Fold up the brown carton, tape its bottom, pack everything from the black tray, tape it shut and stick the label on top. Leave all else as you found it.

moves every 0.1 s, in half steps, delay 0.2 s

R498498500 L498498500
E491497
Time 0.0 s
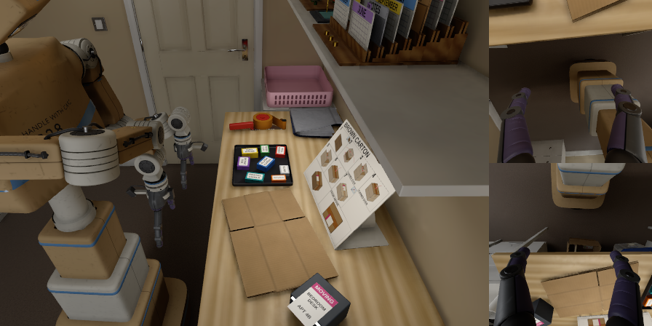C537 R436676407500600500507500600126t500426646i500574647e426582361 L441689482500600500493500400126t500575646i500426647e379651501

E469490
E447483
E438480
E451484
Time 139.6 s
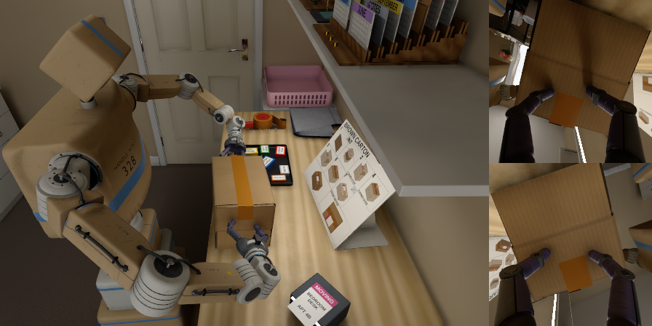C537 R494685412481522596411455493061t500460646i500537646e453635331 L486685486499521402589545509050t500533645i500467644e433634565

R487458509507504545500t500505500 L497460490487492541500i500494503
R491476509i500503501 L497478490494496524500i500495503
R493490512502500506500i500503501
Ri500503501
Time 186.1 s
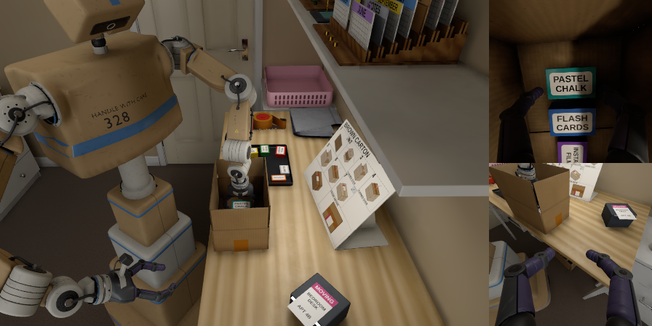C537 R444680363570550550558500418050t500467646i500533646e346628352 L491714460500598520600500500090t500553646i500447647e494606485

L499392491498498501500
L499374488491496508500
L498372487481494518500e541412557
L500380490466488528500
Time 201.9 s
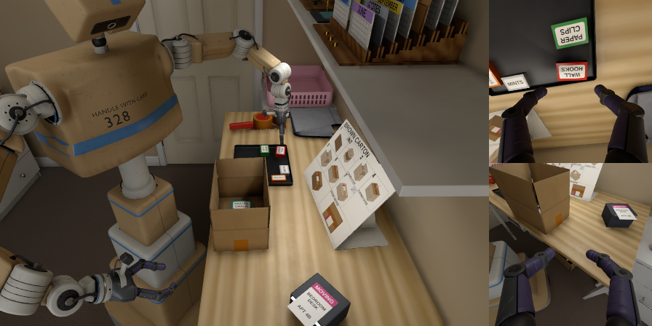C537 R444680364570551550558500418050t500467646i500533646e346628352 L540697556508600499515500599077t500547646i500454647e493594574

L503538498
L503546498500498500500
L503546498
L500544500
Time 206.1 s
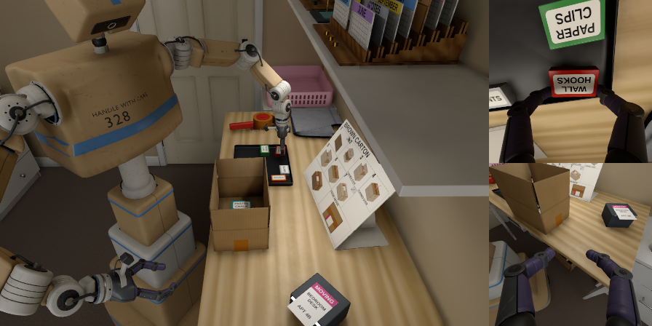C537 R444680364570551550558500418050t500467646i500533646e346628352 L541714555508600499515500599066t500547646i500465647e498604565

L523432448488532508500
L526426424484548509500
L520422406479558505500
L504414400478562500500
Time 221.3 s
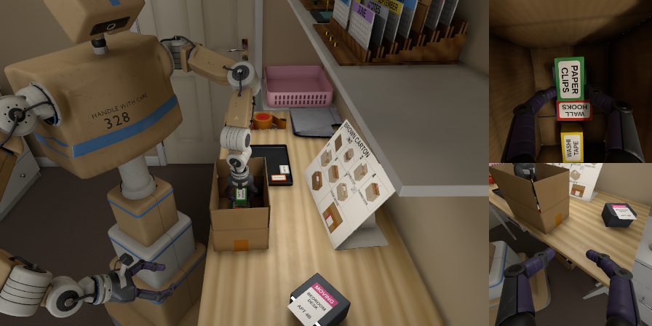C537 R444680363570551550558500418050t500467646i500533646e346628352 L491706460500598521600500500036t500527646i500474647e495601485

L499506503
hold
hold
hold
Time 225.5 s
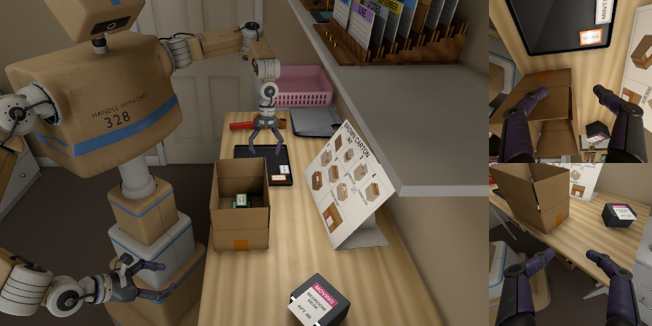C537 R444680364570551550558500418050t500467646i500533646e346628352 L519680498498598480600500491073t500545646i500455647e505586556

L540560526516484499500
L522532514509488499500
L507512507
hold
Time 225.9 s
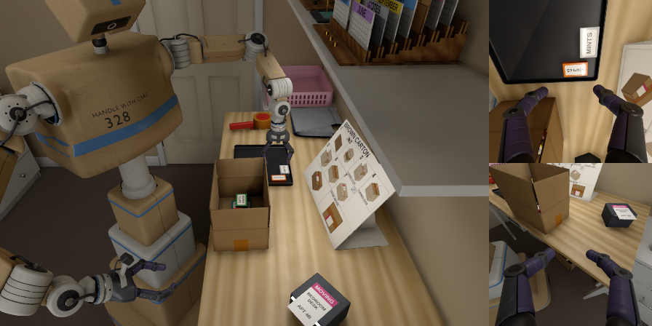C537 R444680364570551550558500418050t500467646i500533646e346628352 L530696506499600492600501500073t500545646i500455647e507592548

hold
hold
hold
hold
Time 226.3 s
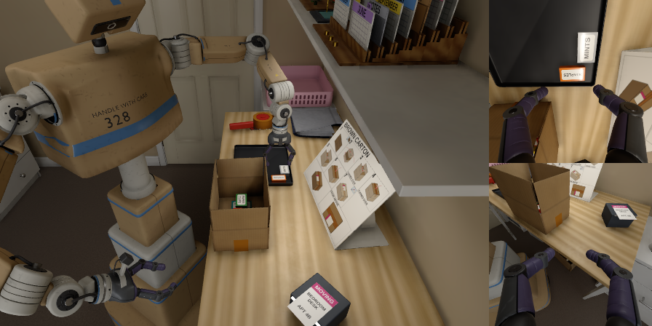C537 R444680364570551550558500418050t500467646i500533646e346628352 L530697506500600493600500502073t500545646i500455647e507593548

L499498498
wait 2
L497498499
hold
Lt500503500i500498500
L498504501
L497516502t500502500
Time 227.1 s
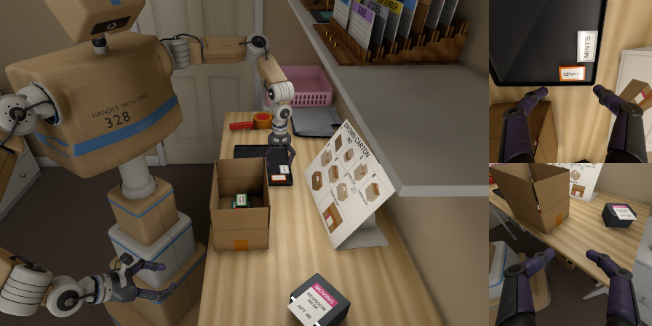C537 R444680364570551550558500418050t500467646i500533646e346628352 L530697506500600493600500502073t500545646i500455647e507593547

L497530502
L498542504500502500500
L498546504
L497546502
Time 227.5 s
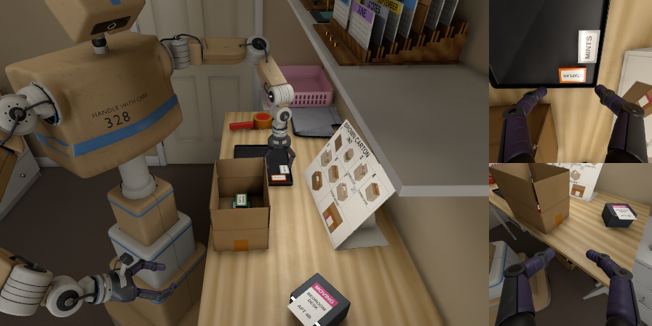C537 R444680364570551550558500418050t500467646i500533646e346628352 L530702506500600493600500502077t500547646i500454647e508597545

L498544501e502524474
L498536501
L498526501
L498516501
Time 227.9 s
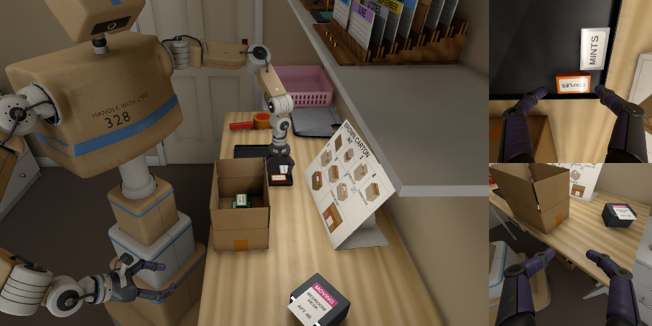C537 R444680364570551550558500418050t500467646i500533646e346628352 L530712506499600493600501501077t500547646i500454647e508602541

hold
L498500501
hold
hold
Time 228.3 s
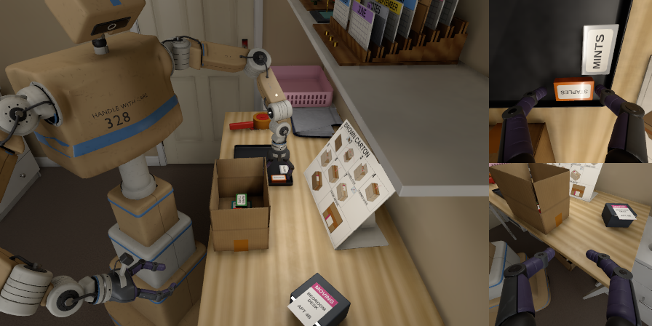C537 R444680364570551550558500418050t500467646i500533646e346628352 L530716506500600493600500501077t500547646i500454647e508604540

Lt500495500i500504500
hold
Li500504500
Lt500496500i500504500
Lt500496500i500505500
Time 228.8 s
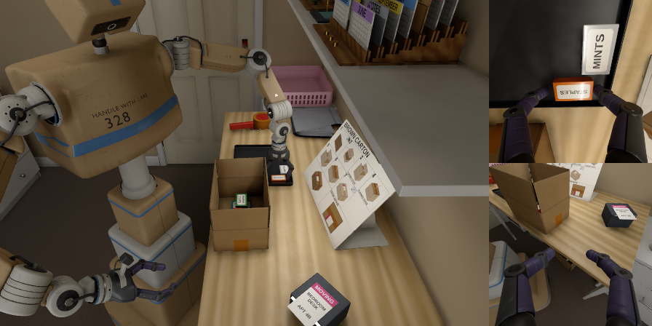C537 R444680364570551550558500418050t500467646i500533646e346628352 L530716506500600493600500501070t500543646i500457647e508604540

Lt500496500
Lt500495500i500505500
Lt500495500i500505500
Lt500500499i500501500
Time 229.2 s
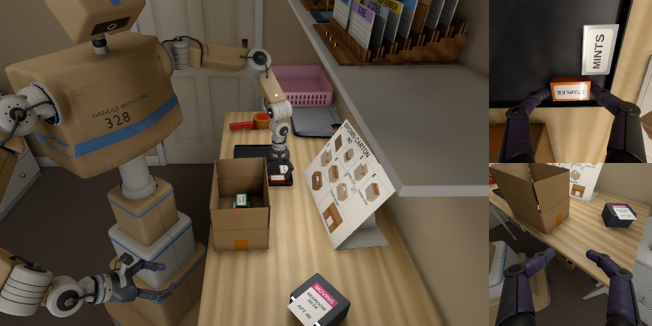C537 R444680364570551550558500418050t500467646i500533646e346628352 L530716506500600493600500501060t500538646i500462647e508604540

Lt500495499i500508499
Lt500490498i500516497
Lt500485497i500521495
hold
L498496501t500485497i500521495
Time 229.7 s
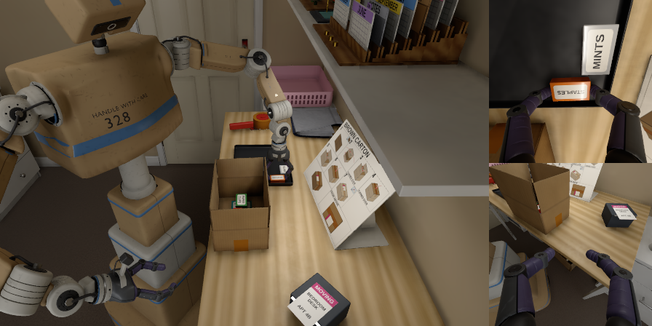C537 R444680364570551550558500418050t500467646i500533646e346628352 L530716506500600493600500501057t500537646i500464647e508604540

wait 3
L498496501
L498492501
L496474501
L492450498497500499500
L483418492492504503500
L470390484486506505500
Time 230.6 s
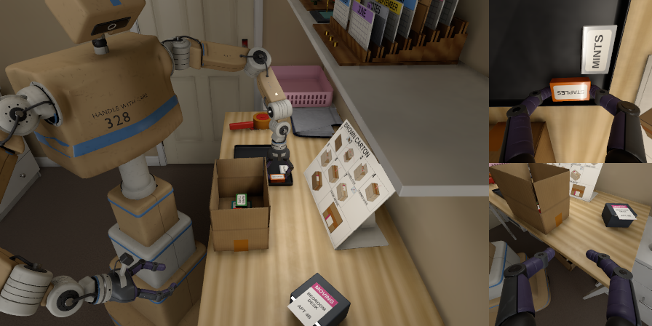C537 R444680363570550550558500418050t500467646i500533646e346628352 L529711506500600492600500501057t500537646i500464647e508600543

L458378478482508505500
L452372472477508506500
L453374467477508506500
L455374458479508505500e480458538
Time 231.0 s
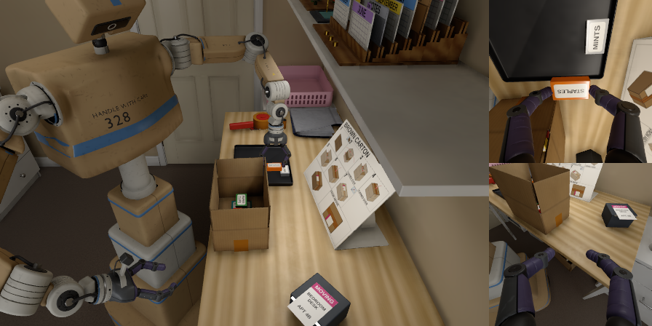C537 R444680364570550550558500418050t500467646i500533646e346628352 L523690502498598482600502496056t500537646i500464646e504589558

L451384446483504504500e491458511
L446398432490502507500
L437430415498500508500
L431464399506498508500
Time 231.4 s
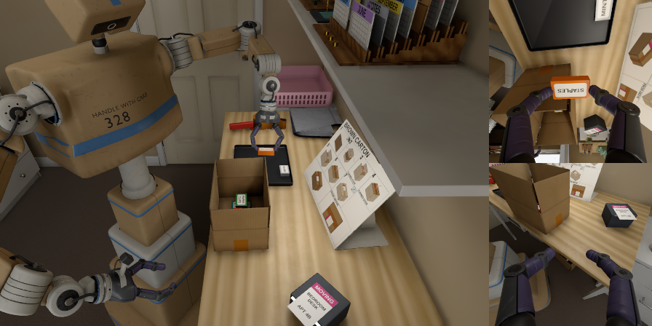C537 R444680364570550550558500418050t500467646i500533646e346628352 L513665492495595469600503493056t500537646i500464646e501580562

L429502389511496505500
L435534392516496501500e531492343
L447558394519496496500e516510325
L458576400522496493500e494528318
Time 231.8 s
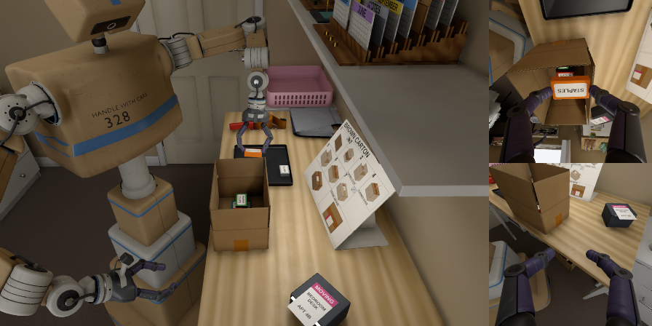C537 R444680363570551550558500418050t500467646i500533646e346628352 L498662468492597476600507495056t500537646i500464646e509576535

L467596413520496491500e477548336
Re504502499 L479608430518496490500e464564360
L489612456512496492500e465574403
L496606476
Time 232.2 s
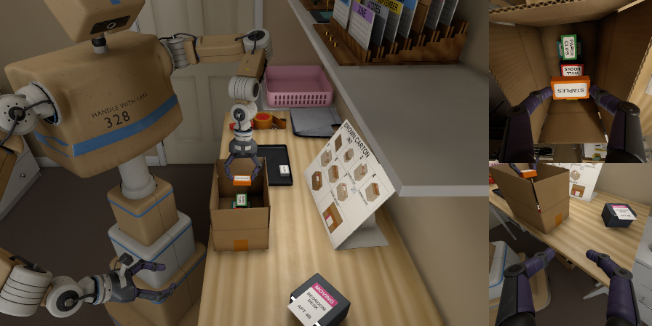C537 R444680363570551550558500418050t500467646i500533646e346629352 L492679451497599490600503498056t500537646i500464646e505585501

L499588496499500496500
L502564503
L503538505
L502518503
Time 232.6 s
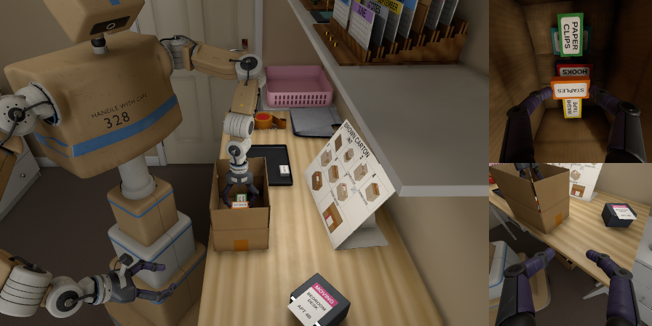C537 R444680363570551550558500418050t500467646i500533646e346628352 L491699446500600494600500500056t500537646i500464646e500598493

L501504502
hold
hold
L499498503
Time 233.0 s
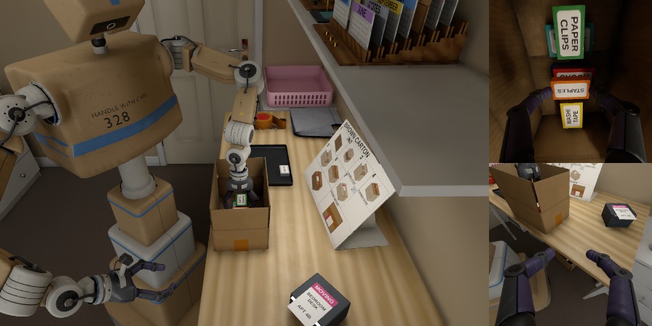C537 R444680363570550550558500418050t500467646i500533646e346628352 L491703446500600493600500500056t500537646i500464646e500600493

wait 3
Lt500487498i500518497
Lt500495499i500507499
L501500504t500501500i500499500
Lt500503500i500497500
L501500504t500504500i500496500
Lt500509500i500491500
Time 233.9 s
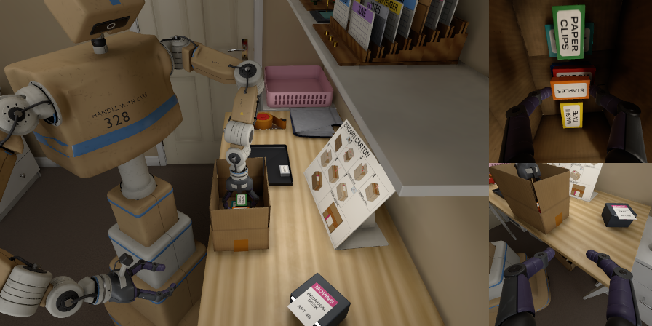C537 R444680363570550550558500418050t500467646i500533646e346628352 L491703446500600493600500500062t500540646i500462646e500600493

Lt500507500
L499498503t500504500i500495500
hold
hold
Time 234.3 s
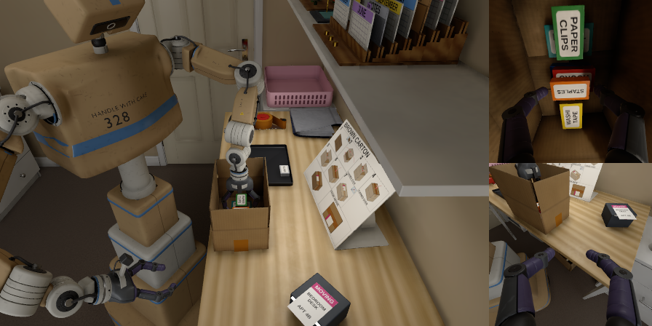C537 R444680363570550550558500418050t500467646i500533646e346628352 L491703446500600493600500500076t500547646i500454646e500600493

L499496503
L499484503
L501466504
L499432506498500501500
L498400508
L502380521492494506500
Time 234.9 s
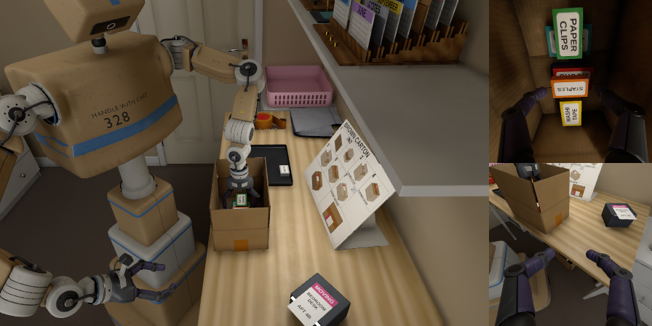C537 R444680363570550550558500418050t500467646i500533646e346628352 L491699446500600493600500500076t500547646i500454646e502595495

L506376537483488511500e533426591
L521386559476480514500
L534400578472472516500
L550424594476464514500
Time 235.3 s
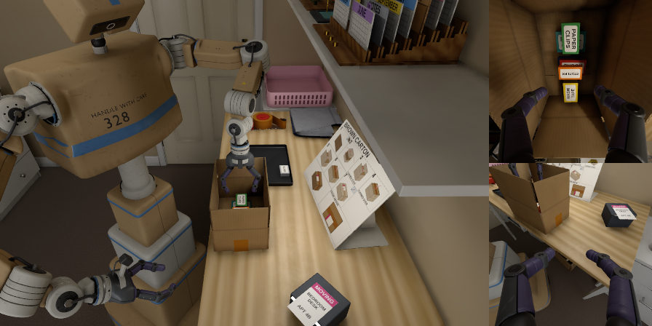C537 R444680363570550550558500418050t500467646i500533646e346628352 L492674451497599484600504505076t500547646i500454646e508581514

L561448604483456514500
L570472610489450515500
L575494609493446515500
L575516606500444514500e466516589
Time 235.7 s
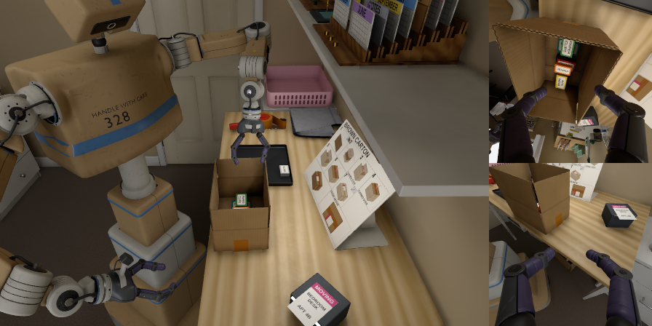C537 R444680364570550550558500418050t500467646i500533646e346628352 L504660470495594467593516532076t500547646i500454646e507580549

L574534604506440515500
L567552595511438517500
L564570590515436519500
L559582583522438519500
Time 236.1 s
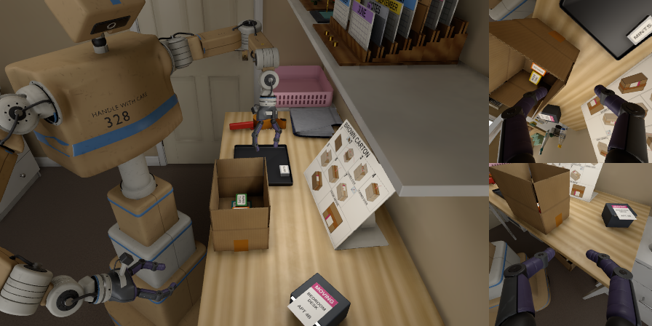C537 R444680364570551550558500418050t500467646i500533646e346628352 L520665492498594466570526567076t500547646i500454646e500585565

L554590579528438517500
L549590571533440513500
L544586564536446510500
L535570551531458506500
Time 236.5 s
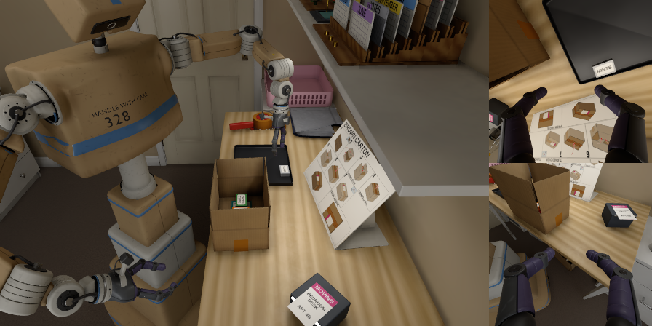C537 R444680364570551550558500418050t500467646i500533646e346628352 L532683510497598481529519594076t500547646i500454646e504590558

L524546535523472501500e517520443
L510522518512486499500
hold
L498498501502500499500
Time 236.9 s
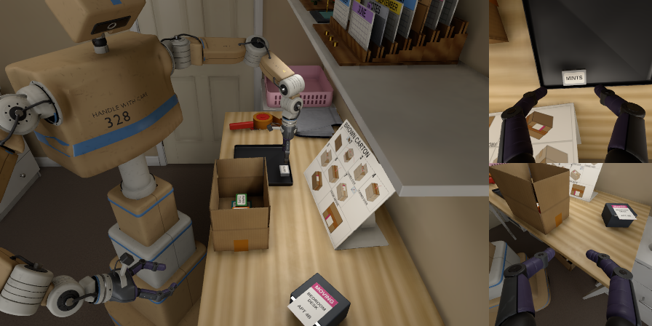C537 R444680364570551550558500418050t500467646i500533646e346628352 L539697520495600499502501600076t500547646i500454646e507595548

hold
L497498499
hold
L498504501
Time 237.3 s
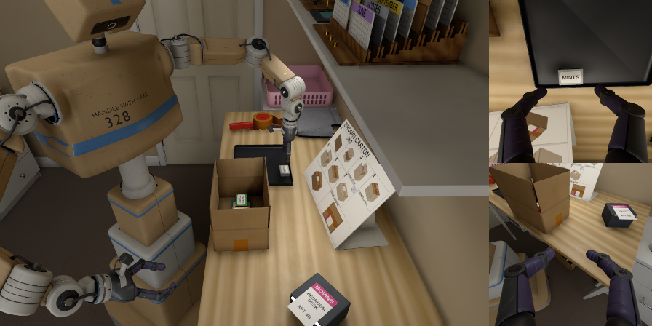C537 R444680364570551550558500418050t500467646i500533646e346628352 L539697520495600500501500600076t500547646i500454646e507595548

L498512501
L498528501
L498542501
L499546503
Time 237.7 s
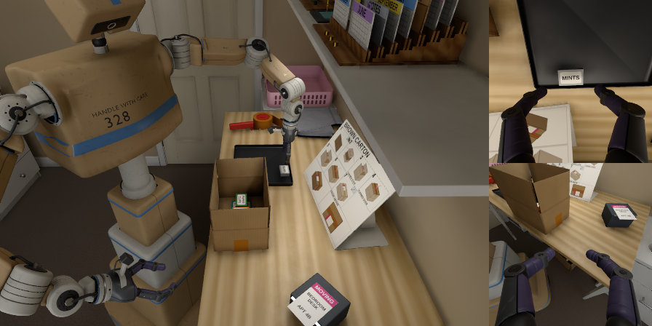C537 R444680364570551550558500418050t500467646i500533646e346628352 L540699520495600500501500600076t500547646i500454646e507597546

L499546503
L498544501
L497538499
L498528501
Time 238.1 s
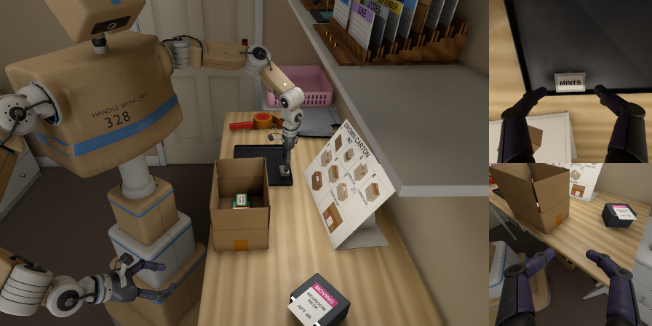C537 R444680364570551550558500418050t500467646i500533646e346628352 L540710520495600500501500600076t500547646i500454646e507604542

L498518501
L498508501
hold
hold
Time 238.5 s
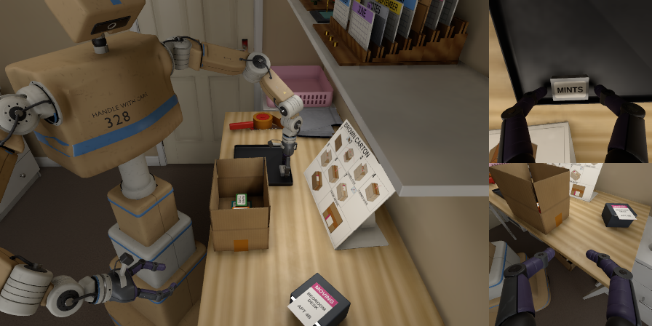C537 R444680364570551550558500418050t500467646i500533646e346628352 L540716520495600500501500600076t500547646i500454646e507608539

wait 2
Lt500494500i500505500
hold
Lt500494500i500505500
Lt500495500i500505500
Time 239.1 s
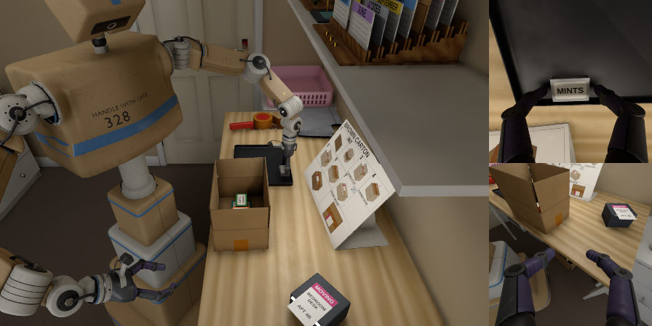C537 R444680364570551550558500418050t500467646i500533646e346628352 L540716520495600500501500600071t500544646i500456646e507608539

Lt500495500i500505500
Lt500495500i500505500
Lt500496500i500505500
Lt500499500i500502500
